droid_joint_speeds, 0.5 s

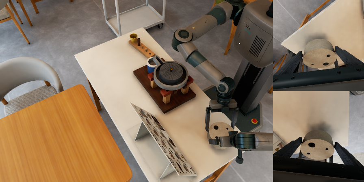R joints 90 -5 -99 96 -108 62 42, 522 263 84, 19 38 -90, -90 44 0, 128. L joints 90 61 -98 97 -66 78 -84, 555 331 85, -19 -38 -91, 90 -43 0, 128. Torso joints 621. Base. Camera 1174 585 1258, -27 -53 -81, -87 49 -4

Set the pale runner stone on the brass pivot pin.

[0.15, 0.32, 0.24, 0.07, 0.57, 0.09, -0.91, 0.08, 0.23, -0.01, 0.12, 0.30, 0.00, -0.10, 0.89, 0.08, 0.000, 0.000, 0.000, 0.000]
